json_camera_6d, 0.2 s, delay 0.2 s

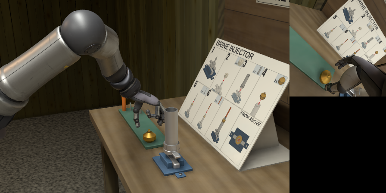R 13 78 1180, 4 94 33, 98 -10 18, 53, tips 12 6 105, 20 72 105, 6 72 105, -8 34 55. Base. Camera 541, -4 -94 -34
{"arm": {"position": [0.013, 0.078, 1.180], "rotation": [-0.199, -0.322, 0.926, 0.979, -0.099, 0.176], "gripper": 0.053, "thumb": [0.012, 0.006, 0.105], "index": [0.020, 0.072, 0.105], "middle": [0.006, 0.072, 0.105], "ring": [-0.008, 0.034, 0.055]}, "base": [0.000, 0.000, 0.000]}

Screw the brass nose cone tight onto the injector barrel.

{"arm": {"position": [0.013, 0.081, 1.181], "rotation": [-0.218, -0.324, 0.921, 0.975, -0.105, 0.194], "gripper": 0.054, "thumb": [0.012, 0.006, 0.105], "index": [0.020, 0.072, 0.105], "middle": [0.005, 0.073, 0.105], "ring": [-0.008, 0.034, 0.055]}, "base": [0.000, 0.000, 0.000]}
